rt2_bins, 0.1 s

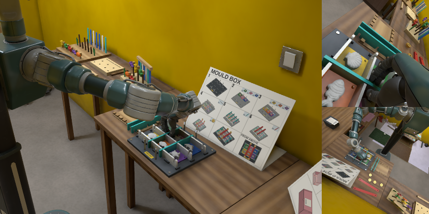R 435 -394 48, 2 1 -100, 30 95 2, 14, tips 15 32 125, 24 62 125, 6 62 126, -10 40 66, -21 39 59. Base. Camera -521 -1031 833, 71 50 -50, 59 -81 2

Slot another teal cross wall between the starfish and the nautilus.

0 128 128 132 128 128 128 216 128 128 128 128 128 128 128 128 128 128 128 128 128 128 128 128 128 128
